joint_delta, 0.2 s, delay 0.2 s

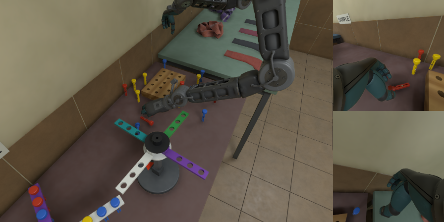R joints -30 12 -28 135 -41 -97 78, 282 -210 248, 0 0 -100, 57 -82 0, 60, tips 15 9 124, 21 84 125, 4 84 125, -12 85 122. L joints -29 23 -14 95 0 -16 61, 339 227 47, 18 -46 -87, -93 -37 0, 35, tips 15 -22 125, 23 -73 125, 7 -72 125, -10 -40 66. Torso joints 572. Base. Camera 240 915 797, 3 -67 -74, -100 -6 2

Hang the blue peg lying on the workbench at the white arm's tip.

Rt501500500i500500500m500500500r500500500 L507494500481499513500501t500500500i500500500m500500500r500500500 B500500500
